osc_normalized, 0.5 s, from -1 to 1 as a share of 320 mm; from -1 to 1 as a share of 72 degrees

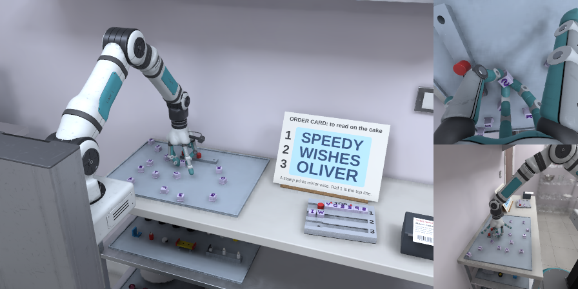R 652 -4 22, 0 0 -100, -43 90 0, 20, tips 0 -21 146, 111 -36 131, 10 14 147, -10 13 147, -110 -35 132. Base. Camera -716 -707 860, 83 34 -45, 37 -93 -2

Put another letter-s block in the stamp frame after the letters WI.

[-0.003, -0.006, 0.035, -0.001, 0.001, -0.014, 0.96, 0.000, 0.025, -0.013, -0.034, 0.011, 0.030, -0.016, -0.025, -0.015, 0.018, -0.026, -0.013, 0.036, 0.011, 0.031, 0.000, 0.000, 0.000]
